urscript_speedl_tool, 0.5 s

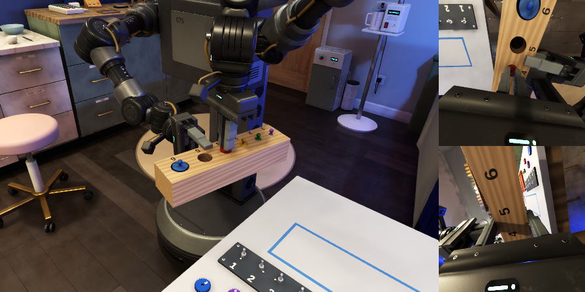R -16 371 576, 55 4 -83, 3 100 7, 61. L 25 322 564, -2 100 4, -57 -4 82, 9. Camera 482, 2 51 86, 100 -3 0

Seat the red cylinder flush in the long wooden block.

speedl(in_tool([0.000, 0.000, 0.000, 0.00, 0.00, 0.00]), a=5) # right
rq_move(139) # right
speedl(in_tool([0.000, -0.001, 0.015, 0.00, 0.00, 0.00]), a=5) # left
rq_move(236) # left
